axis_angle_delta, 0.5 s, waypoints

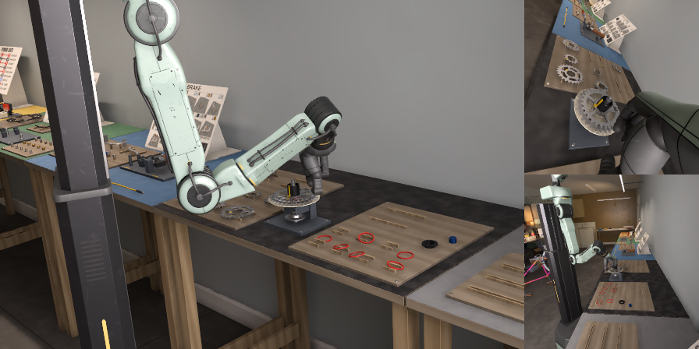R 454 88 121, 4 1 -100, 15 99 2, 26, tips 22 25 128, 22 87 130, 8 52 90, -13 48 79. Base. Camera -66 -1510 691, 22 93 -29, 96 -26 -8

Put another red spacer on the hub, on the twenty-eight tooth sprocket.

position: 0.9 -4.8 -6.5; rotation: -0.31 0.95 0.03 2.4; gripper: 2.6; thumb: 0.0 -0.1 0.0; index: 0.0 0.1 0.0; middle: 0.0 0.0 0.0; ring: 0.0 0.0 0.0
